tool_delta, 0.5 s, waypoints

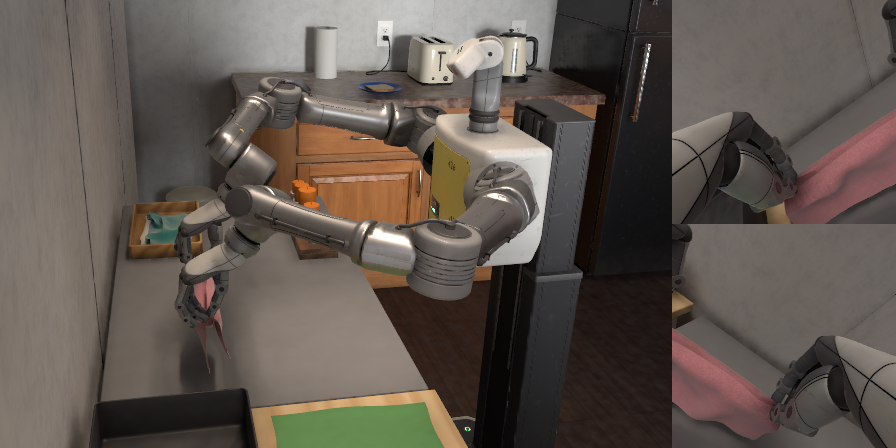R -257 681 1419, -2 100 0, -98 -2 -21, 0, tips 17 41 134, 24 56 133, 6 55 131, -11 73 131. L -219 680 1225, -2 100 -1, 98 2 21, 0, tips 17 -44 134, 24 -54 132, 6 -54 131, -11 -73 131. Base. Camera 853, 1 38 93, 100 -3 0

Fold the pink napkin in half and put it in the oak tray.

R464503499t502508498i499495498m500497499r500500500 L536497499t501494498i500503499m501502500r500500500 B500500500
